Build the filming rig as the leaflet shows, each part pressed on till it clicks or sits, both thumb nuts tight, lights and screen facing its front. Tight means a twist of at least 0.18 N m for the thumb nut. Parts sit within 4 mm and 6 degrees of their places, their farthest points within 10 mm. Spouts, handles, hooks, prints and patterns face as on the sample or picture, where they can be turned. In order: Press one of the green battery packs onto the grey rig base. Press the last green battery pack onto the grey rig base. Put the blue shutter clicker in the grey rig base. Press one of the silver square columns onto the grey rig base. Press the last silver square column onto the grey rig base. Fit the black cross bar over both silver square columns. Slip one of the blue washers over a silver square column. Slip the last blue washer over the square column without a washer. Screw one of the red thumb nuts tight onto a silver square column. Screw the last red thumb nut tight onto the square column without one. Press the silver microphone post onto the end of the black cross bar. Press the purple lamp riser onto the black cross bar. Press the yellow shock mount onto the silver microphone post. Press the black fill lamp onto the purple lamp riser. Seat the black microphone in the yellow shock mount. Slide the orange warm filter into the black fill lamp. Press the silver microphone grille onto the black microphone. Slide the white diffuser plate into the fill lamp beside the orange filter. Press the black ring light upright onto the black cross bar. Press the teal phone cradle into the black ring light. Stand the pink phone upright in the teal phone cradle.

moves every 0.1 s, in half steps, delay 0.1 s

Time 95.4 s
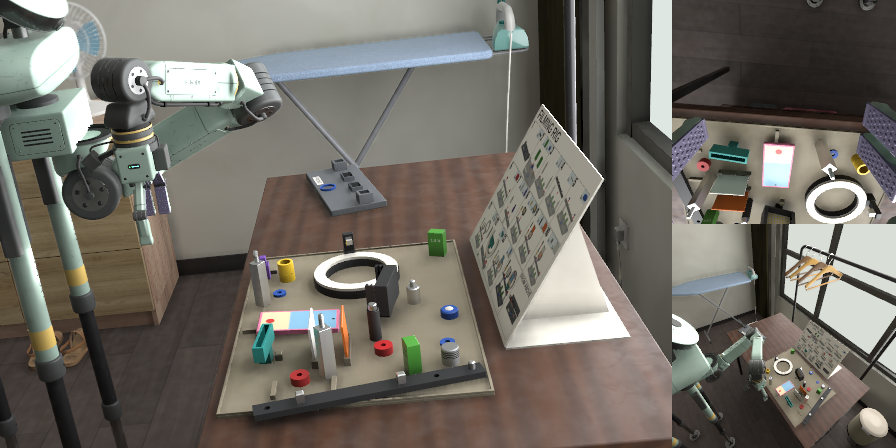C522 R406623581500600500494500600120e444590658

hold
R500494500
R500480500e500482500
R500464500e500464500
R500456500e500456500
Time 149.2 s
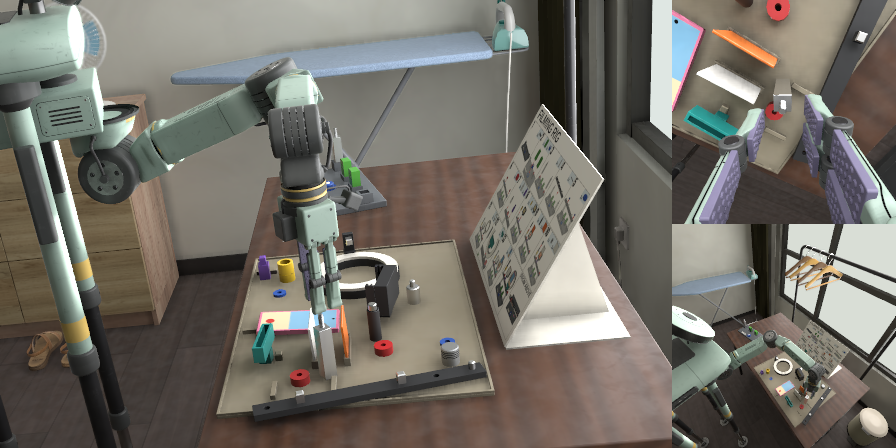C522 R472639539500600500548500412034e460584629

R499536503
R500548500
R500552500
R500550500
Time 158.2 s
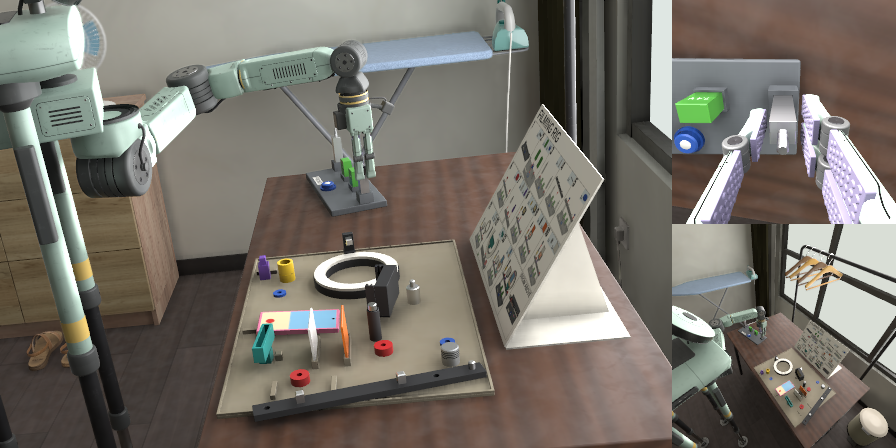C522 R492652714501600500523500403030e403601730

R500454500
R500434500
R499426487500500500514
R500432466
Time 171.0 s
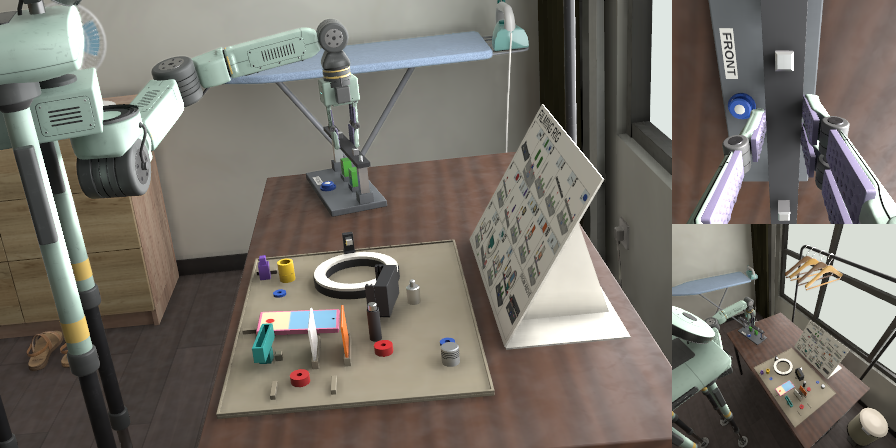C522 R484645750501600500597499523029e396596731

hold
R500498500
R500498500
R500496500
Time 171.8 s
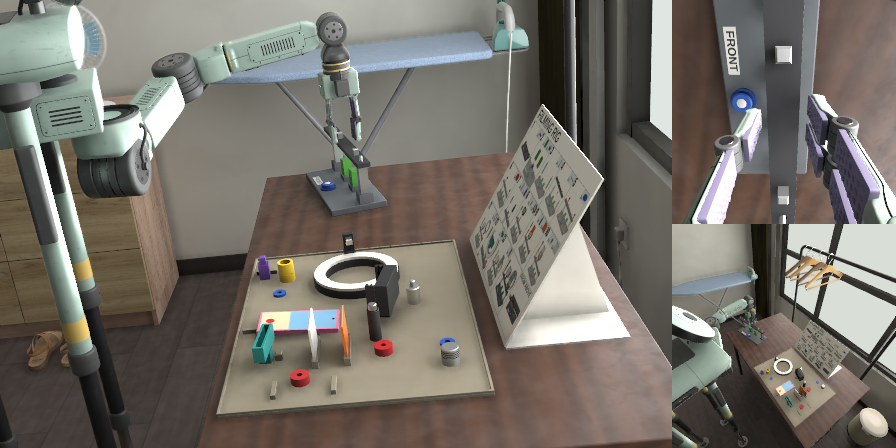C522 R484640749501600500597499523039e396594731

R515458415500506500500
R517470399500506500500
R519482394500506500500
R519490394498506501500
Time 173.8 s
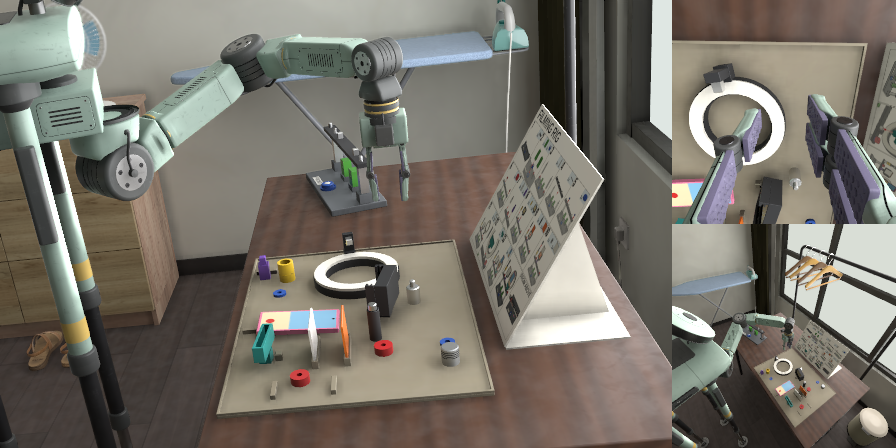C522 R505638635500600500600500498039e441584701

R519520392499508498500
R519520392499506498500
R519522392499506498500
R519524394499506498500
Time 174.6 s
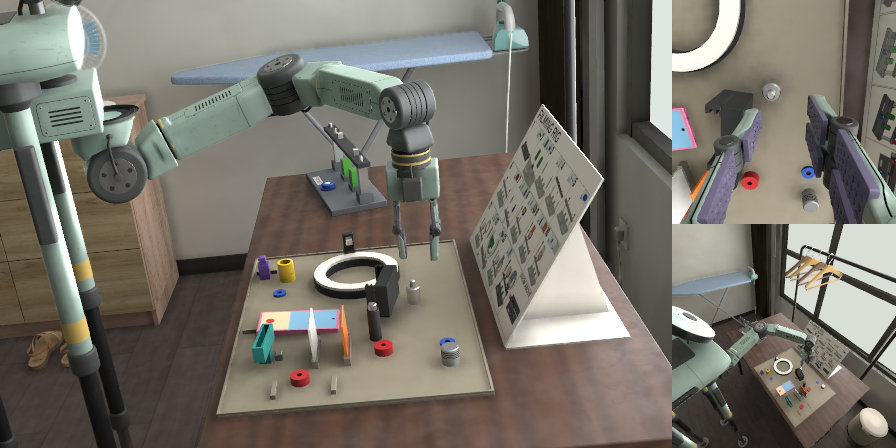C522 R513648588499600500599501488039e461589665

R518532397499506498500
R520536400499506498500
R519540403499506498500
R515544415499506498500
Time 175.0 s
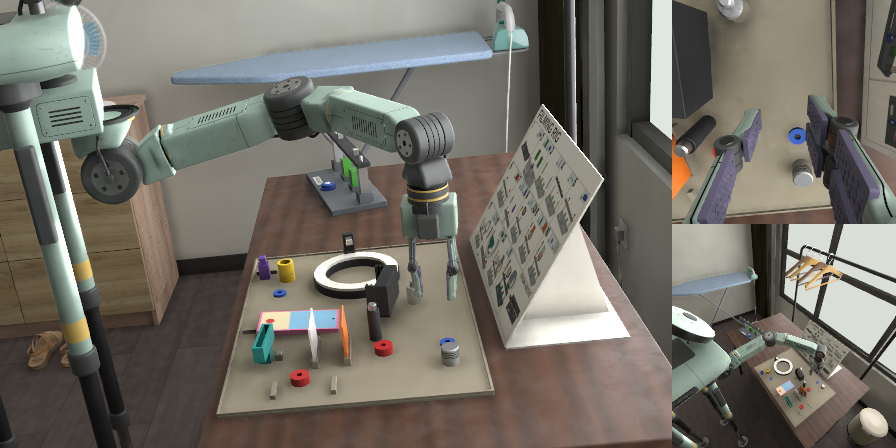C522 R517656565499600501598501482039e465595642

R511540444
R508532471
R505518490
hold
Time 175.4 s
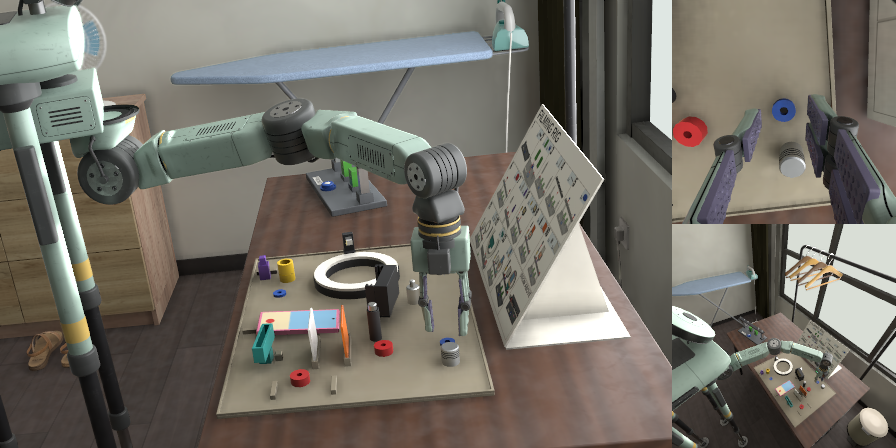C522 R519664554500600501598500480039e464602626

hold
hold
hold
R500510500500502500500
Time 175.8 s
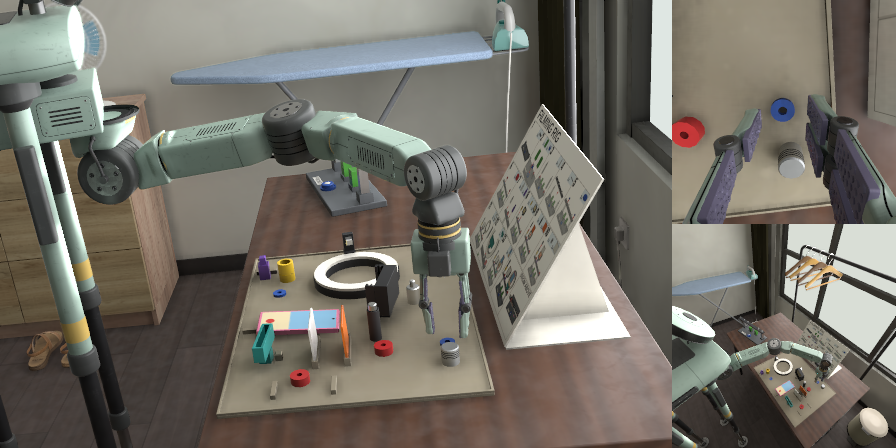C522 R519664554500600500598500481039e464602626

R498522501
R498528501
R500524500
hold
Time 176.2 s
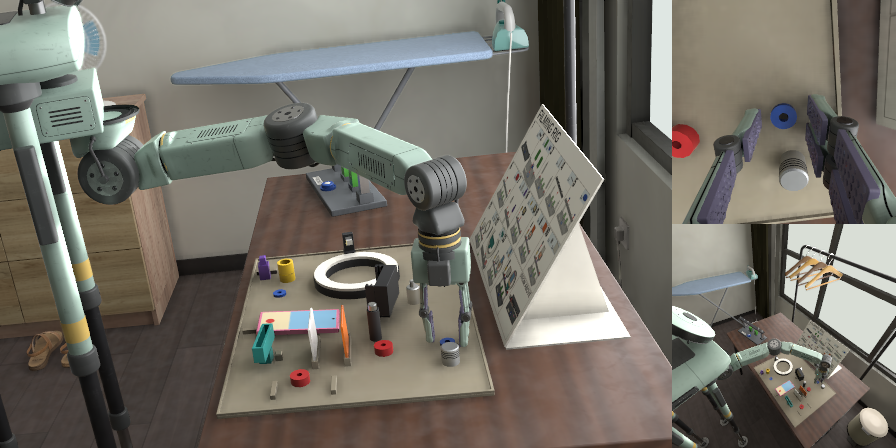C522 R519669554500600500598500480039e465604627

R500504500
R500500500500500500474
hold
hold
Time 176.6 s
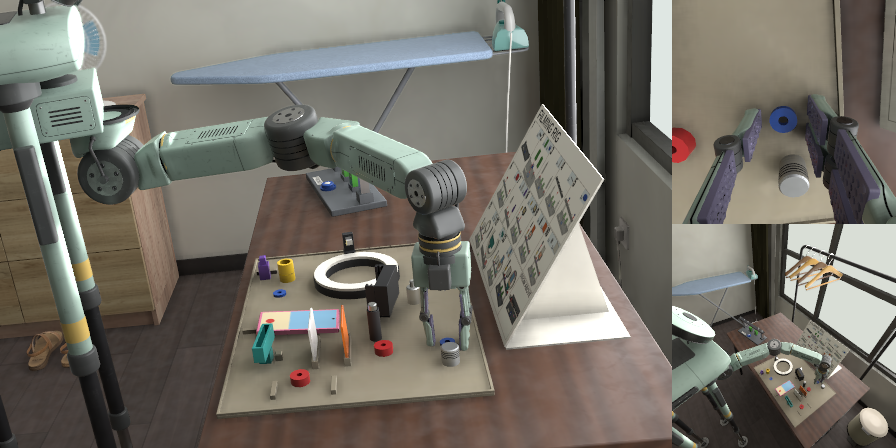C522 R519670554500600500598500480038e465605627

hold
hold
hold
hold
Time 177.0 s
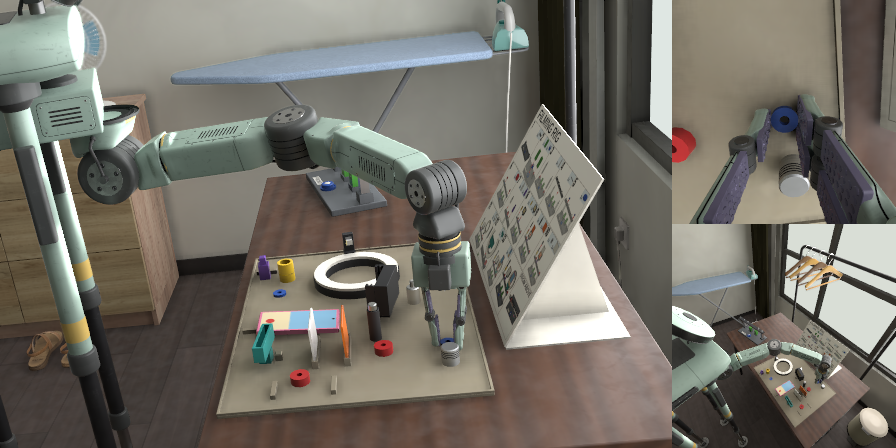C522 R519670554500600500598500480022e465605626

hold
hold
hold
hold
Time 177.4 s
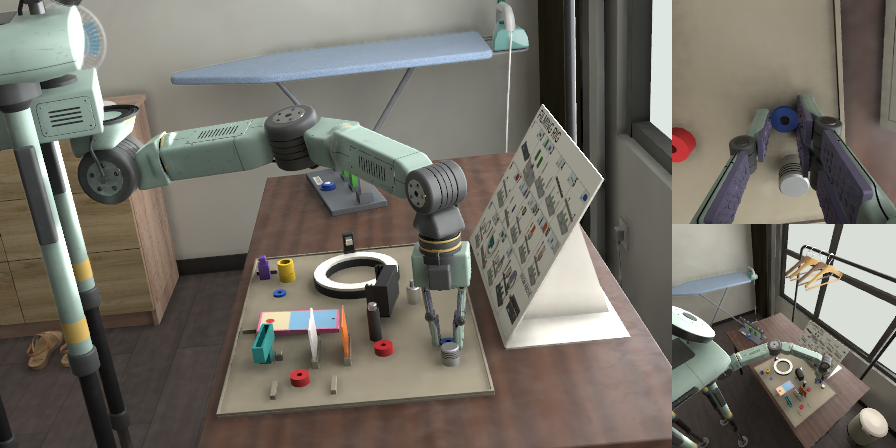C522 R519670554500600500598500480022e465605626

hold
R499484503
R499466509
R495450532
R488444558500498500500
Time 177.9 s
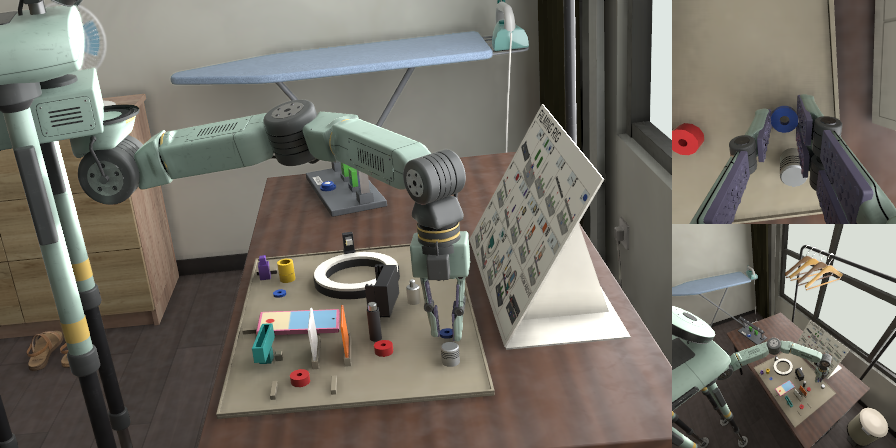C522 R519665556500600500598500480022e465603628

R486444580498494501500
R483452590499494503500e498470597
R483460594501494502500e492474597
R481464597501494502500e487476595
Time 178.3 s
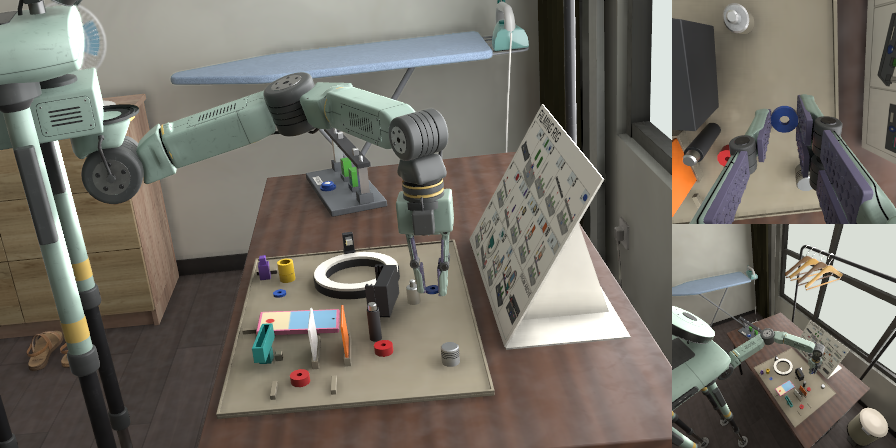C522 R515653573501600499599499483022e465595647

R481468601501494502500
R483472601
R483474601501496502500
R482476603501494502500
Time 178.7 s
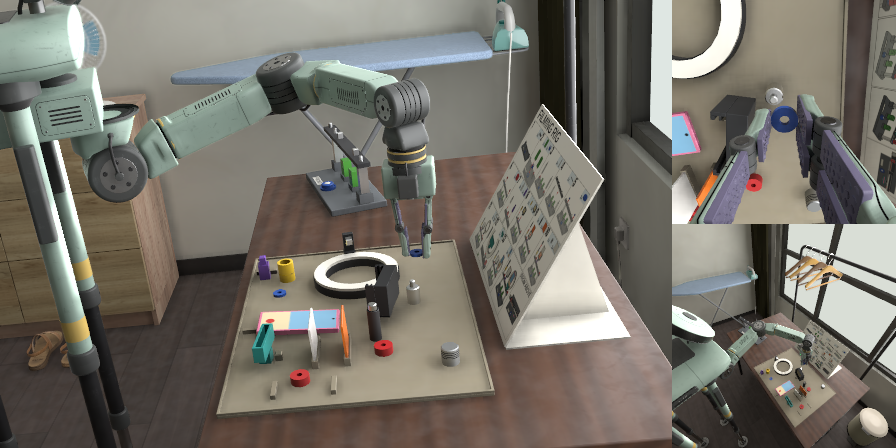C522 R511646595501600499599499487022e461589668

R482478603501494502500
R481478606501494502500
R482480603501494502500
R483480601501494502500e452494570
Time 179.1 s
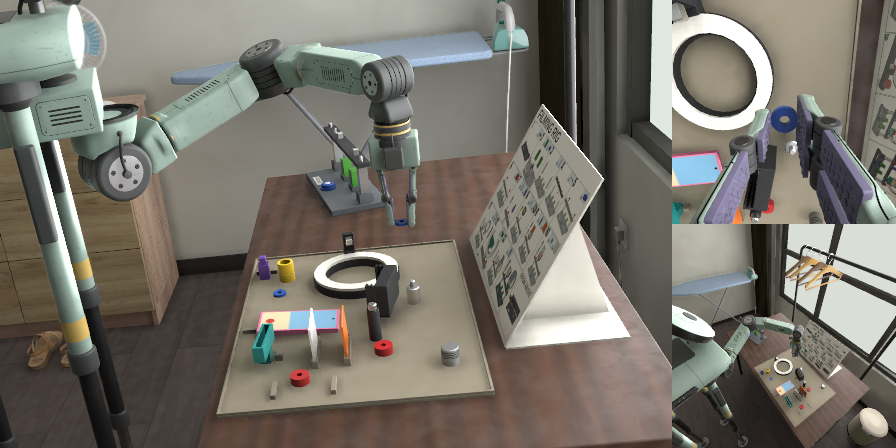C522 R507641618501600499600499491022e451585687

R481482601503494501500e450498566
R481484606503494501500
R483486601501494502500
R482484603501494502500
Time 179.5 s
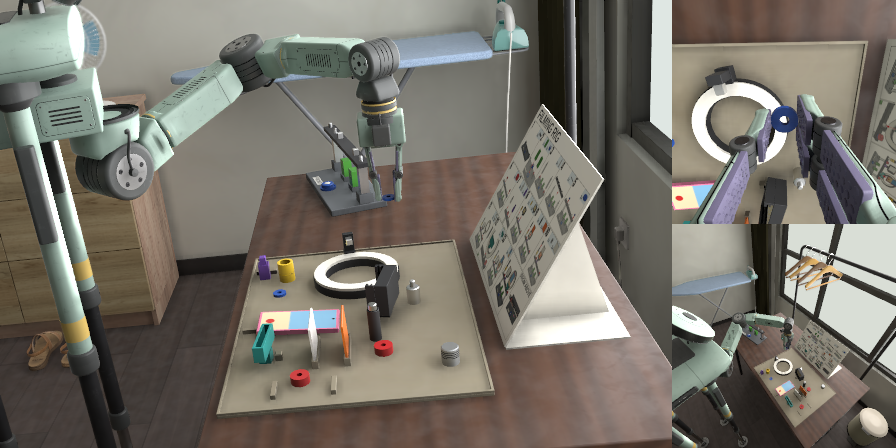C522 R503637641500600500600500496022e440584702

R482486603500494500500
R481486601500494500500
R481488601501494502500
R482488603501494502500
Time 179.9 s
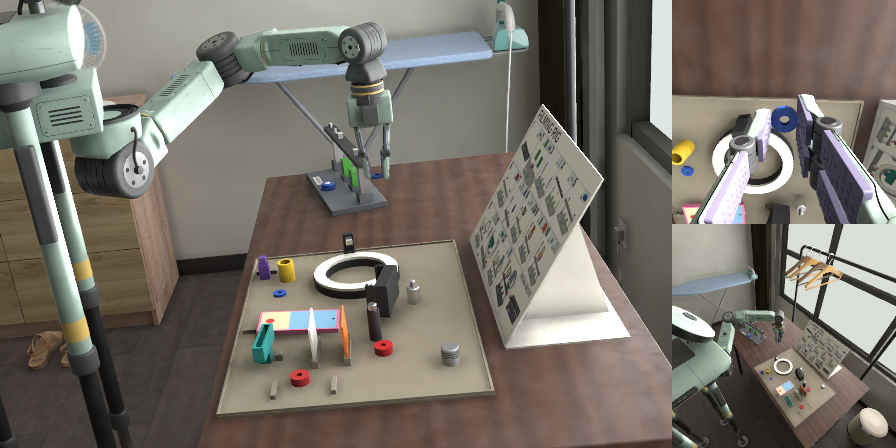C522 R498634664500600500600500501022e426584714

R482490603500494500500e447508535
R482490605502494499500e448512533
R482490605502494499500
R481492606503494501500
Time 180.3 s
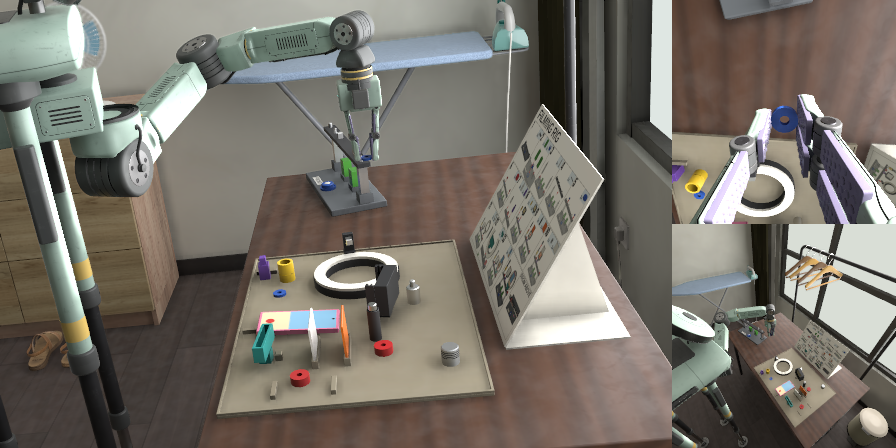C522 R494632687500600500600500505022e414585722

R481492601501494502500
R481492606500494500500
R481494601502494499500
R481496601502494499500
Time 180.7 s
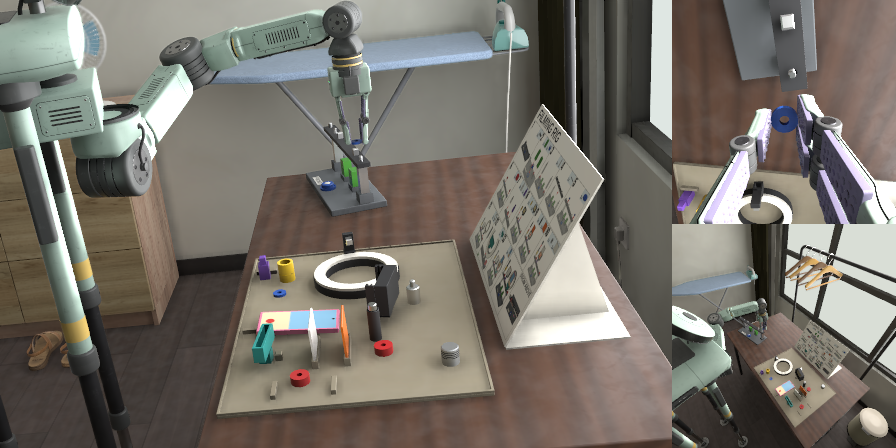C522 R490630710500600500600500510022e404586726

R482496605502494499500
R482496605500494500500
R482498603501494502500
R482500603503494501500
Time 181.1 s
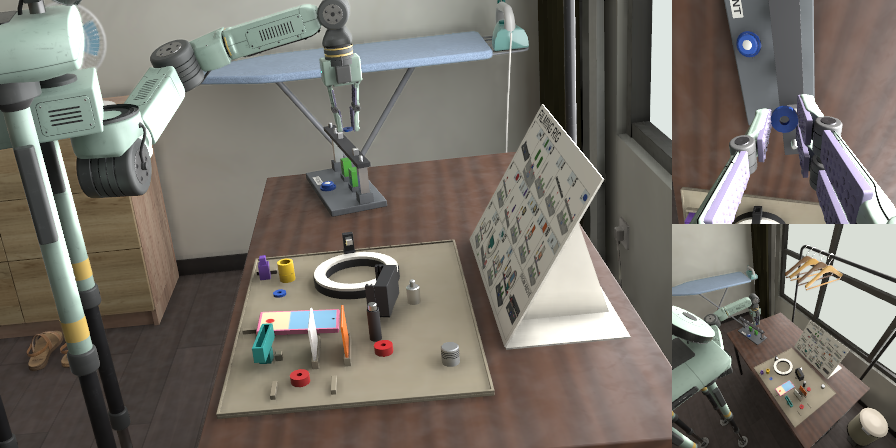C522 R486629733500600499599500514022e398587728

R482502603502494499500
R482502603502494499500
R482506605502494499500
R484512598502496499500
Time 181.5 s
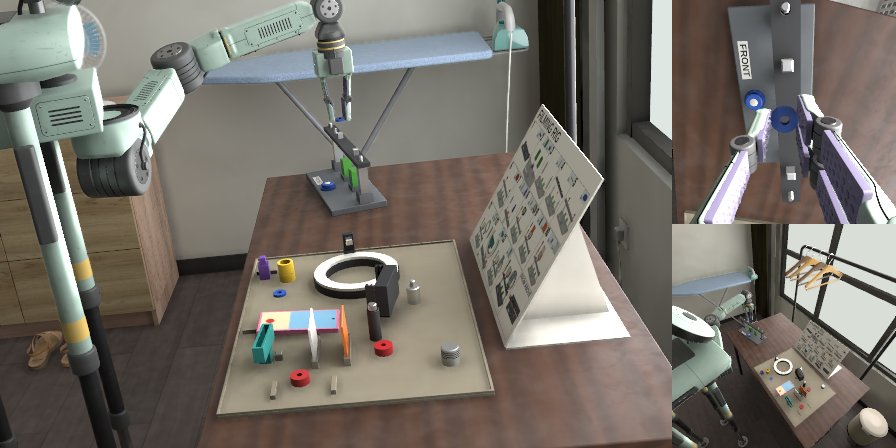C522 R482629756500600499598500519022e398588729

R484520592502496499500
R487524573502496499500
R493528548
R499528520
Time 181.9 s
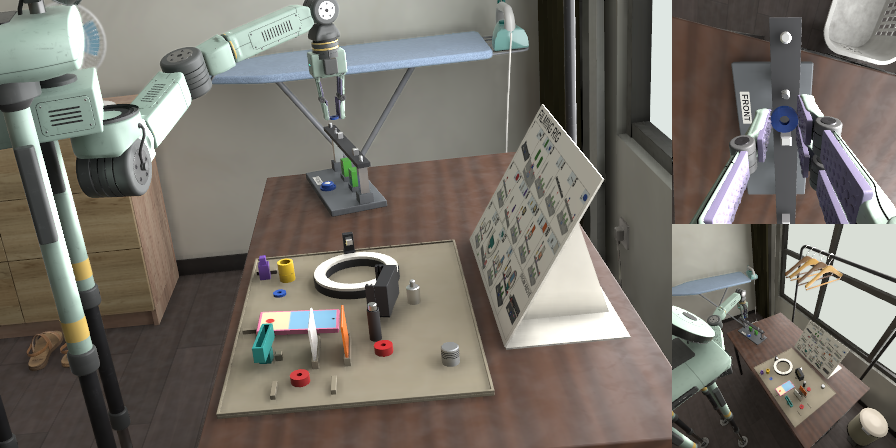C522 R478634774500600499598500522022e402591728

R501518504
hold
hold
hold
hold
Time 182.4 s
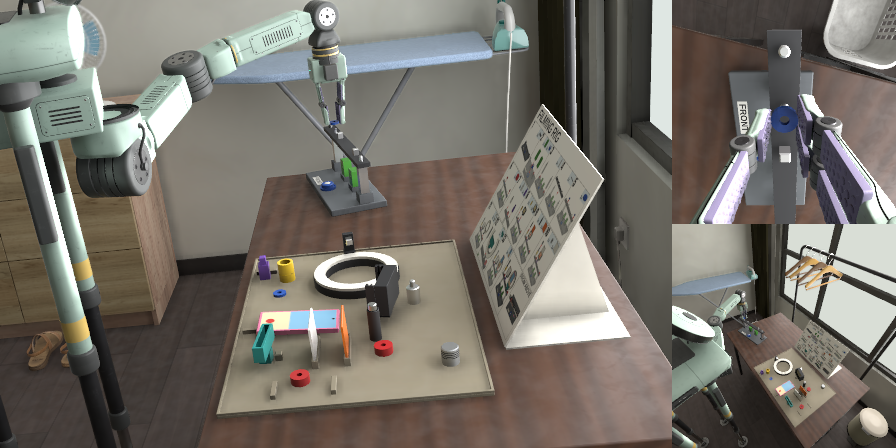C522 R478637775500600500598500522022e402593729

R502508499
R501516502501498502500
R501520502
R500518500
R500518500
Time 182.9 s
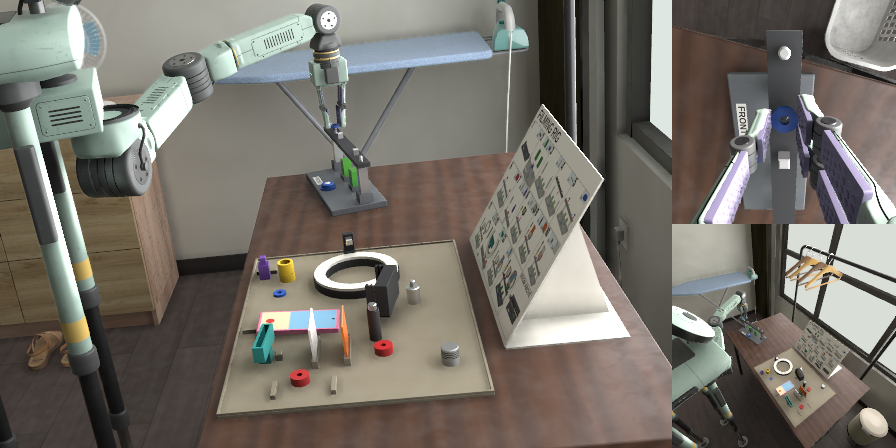C522 R478640776499600500597501523022e402594729

R500520500
hold
R500504500
hold
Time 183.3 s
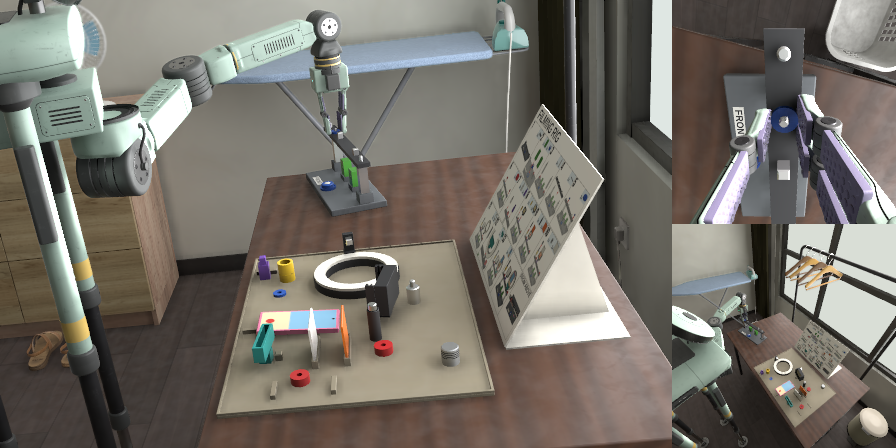C522 R478643776499600500597500523022e402596730

hold
R500500500
R502500499500500500512
hold
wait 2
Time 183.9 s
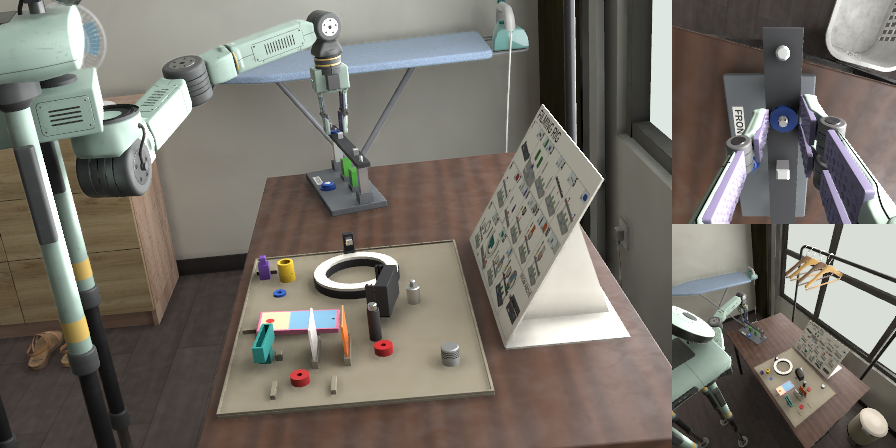C522 R478643775499600500597501523030e402596730

R500496500
R500484500
R500470500
R500466500
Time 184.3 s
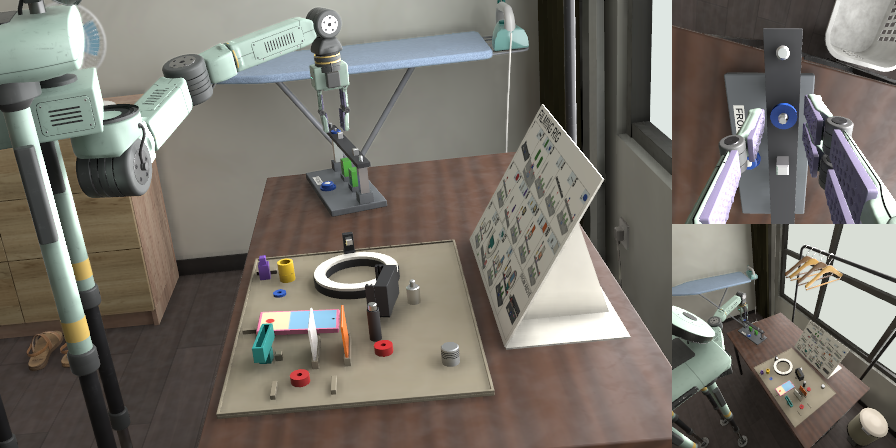C522 R478641776499600500597500523034e402595729

R500468500
R500480500
hold
hold
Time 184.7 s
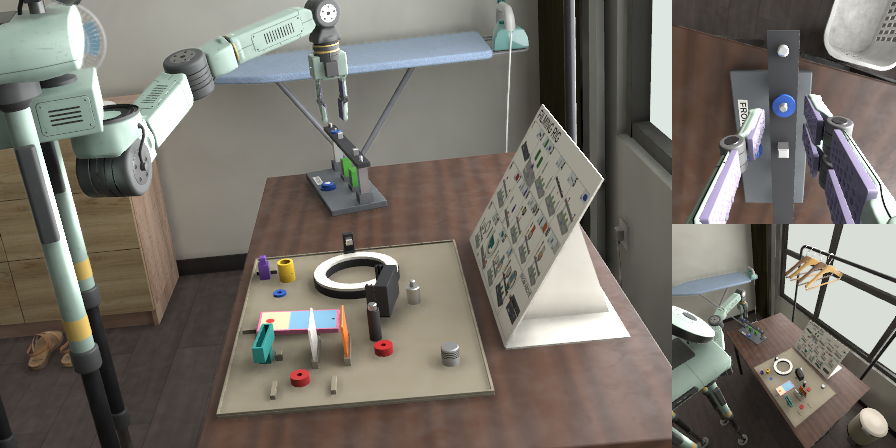C522 R478635775499600500597500523034e403592728

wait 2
B500501504
B501503517
B502506535
B503508550
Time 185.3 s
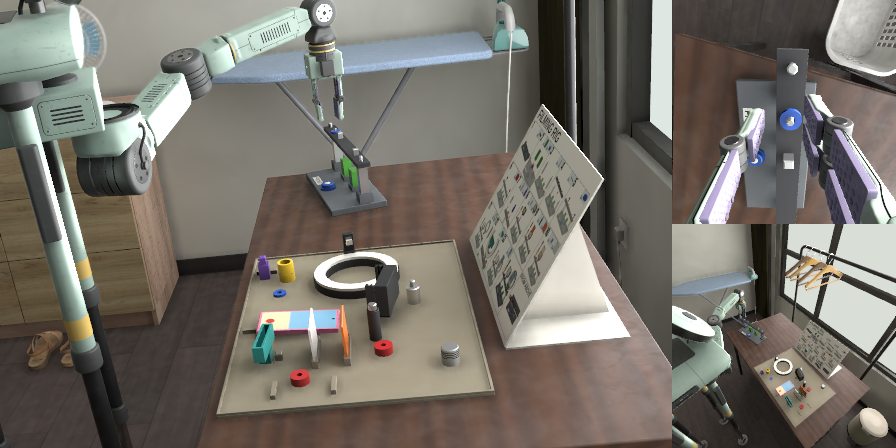C522 R474635781499600501597501526034e402592730

B504509558
B504509559
B503508551
B502507539
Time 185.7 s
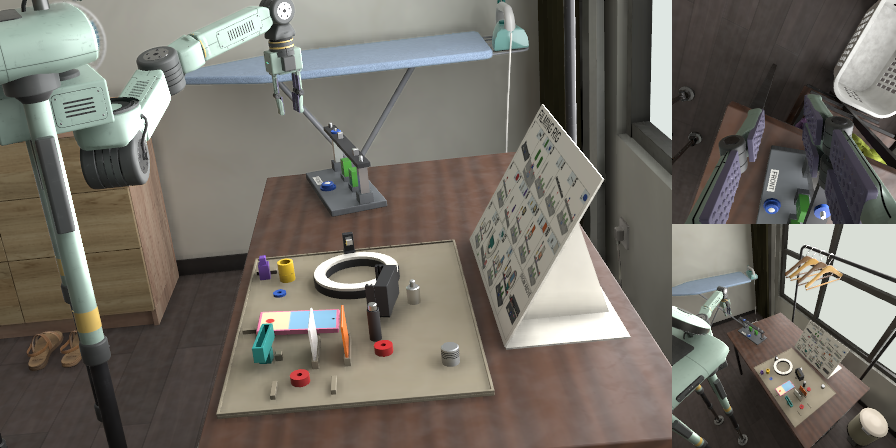C522 R446636809499600500591501542034e385592746

B501504522
hold
hold
hold
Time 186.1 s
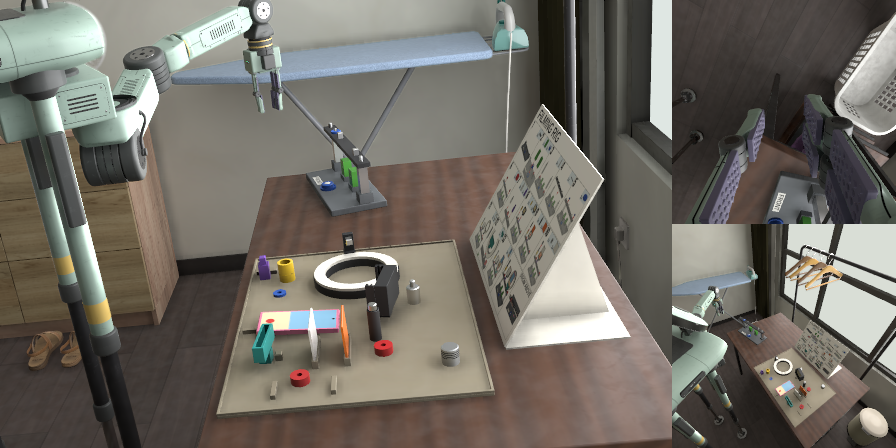C522 R436635818500600500588500547034e376592753

hold
hold
hold
R500488489500502500500
R501478476500504500504
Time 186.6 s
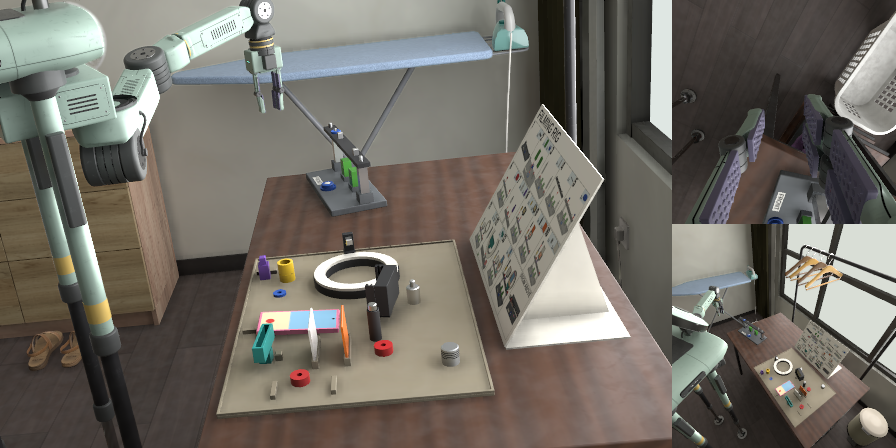C522 R436635817499600500588500547034e376592753

R503472447500508500500
R506476421500514500500
R506480404500516500500
R505488395498518501500
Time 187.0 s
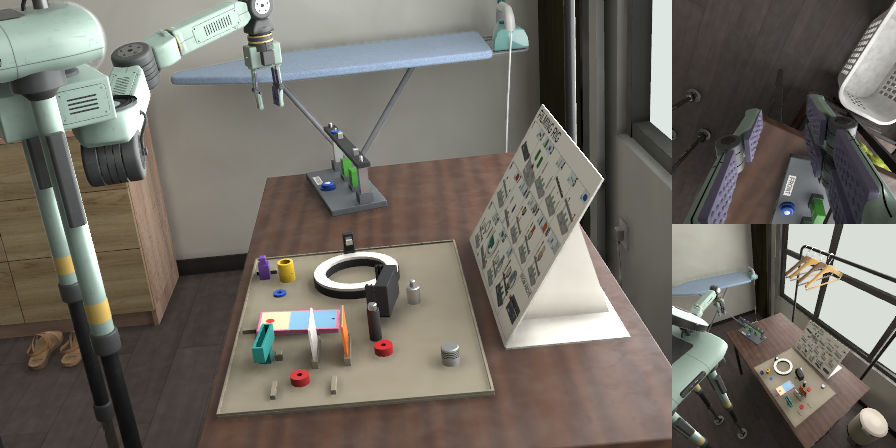C522 R437630807499600501591500541038e368589752

R506492393498518501500
R506494393497518499500
R506498393497518499500
R506500393498520501500
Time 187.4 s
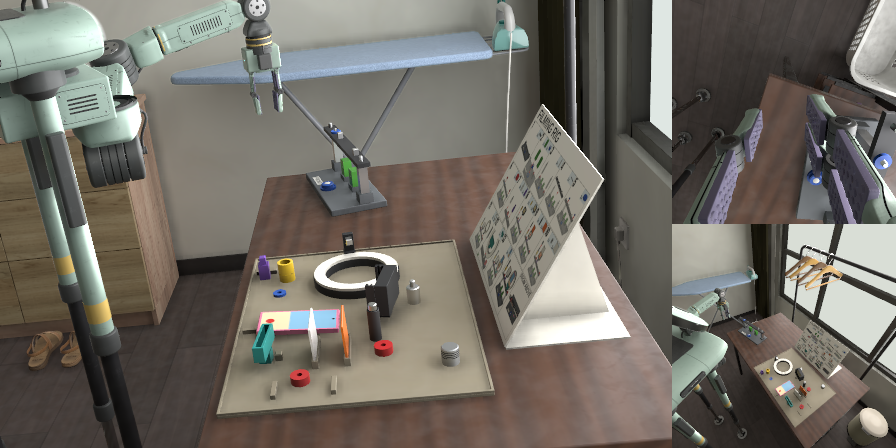C522 R438628784500600501596500529038e356586749

R508502392496520501500
R506502393496518500500
R506504393497518499500e493502498
R507506395498518501500e501504502
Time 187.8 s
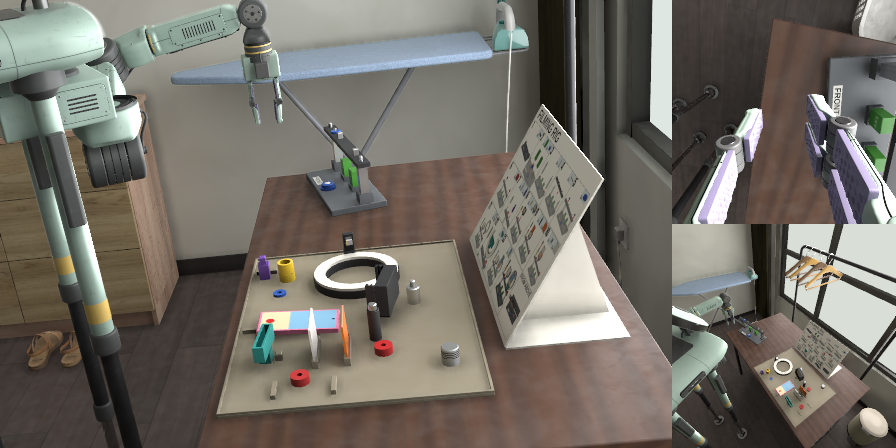C522 R439629760500600501599500515038e352584748

R509506394498518501500
R509506394498518501500
R506508393498518501500
R507508395497518499500
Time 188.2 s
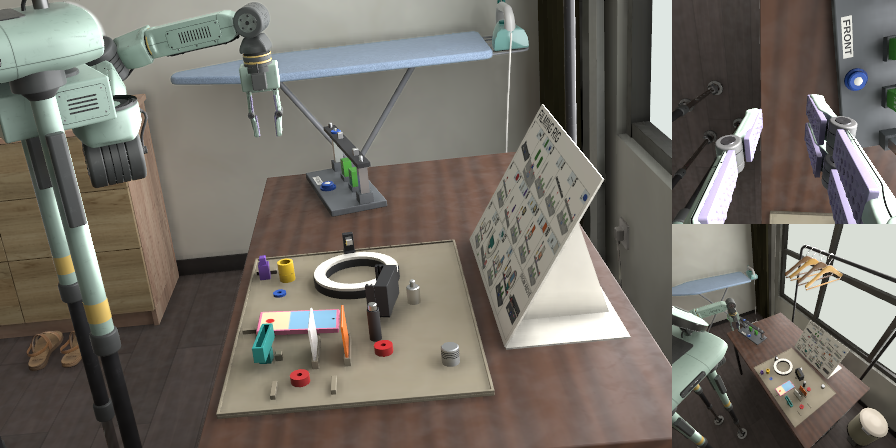C522 R441630737499600502600501501038e353583748

R508510392497518499500
R509510394498518501500
R508512392498520501500
R507514395497518499500e560500505
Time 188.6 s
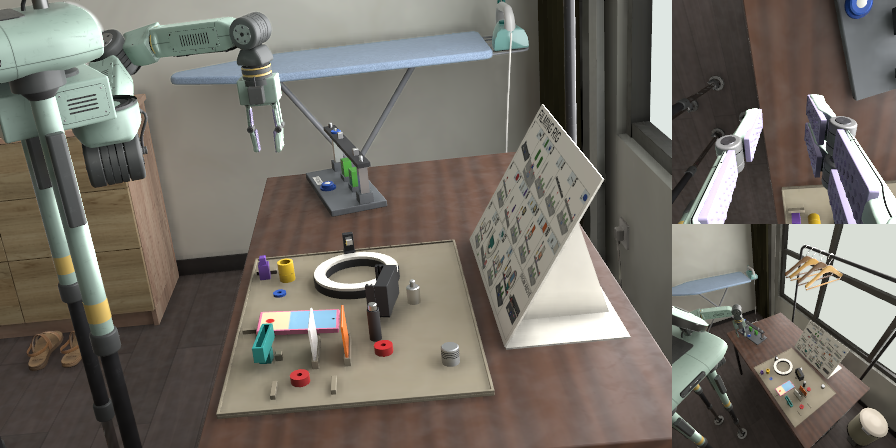C522 R442632713500600501599501487038e360580748

R507514395497518499500e578522513
R508514396498518501500e586516508
R508516396498518501500e590500495
R507516395498518501500e604514492
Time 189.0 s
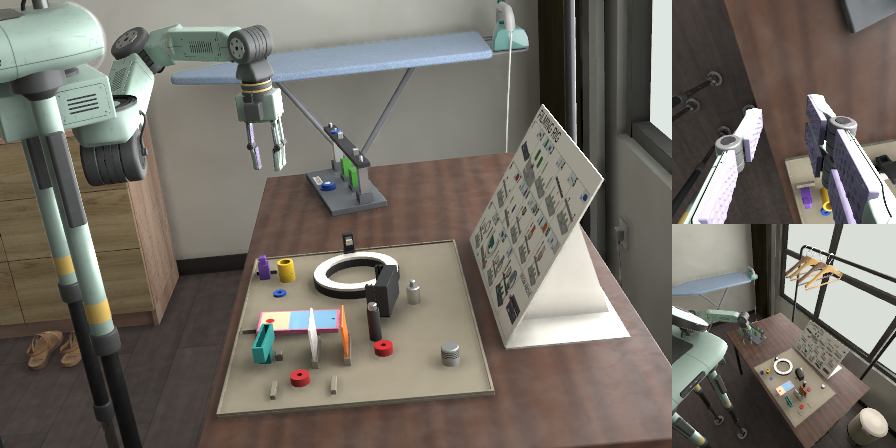C522 R444635690500600501596500474038e376581749

R508516396498518501500e608512485
R508520396497518499500e606500470
R508520396497518499500e614514463
R507522395498518501500e617516453
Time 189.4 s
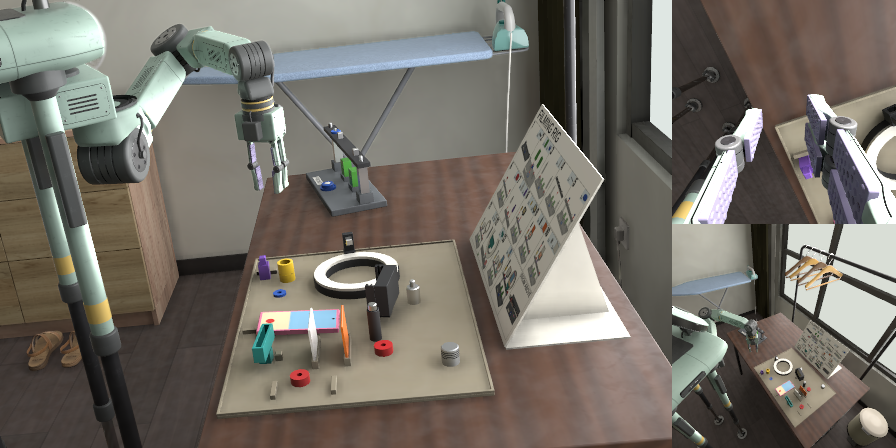C522 R445639667500600501592501461038e399582745

R507526395498518501500e608500440
R506526399499516498500e596490431
R506528399499516498500
R506532399497518499500
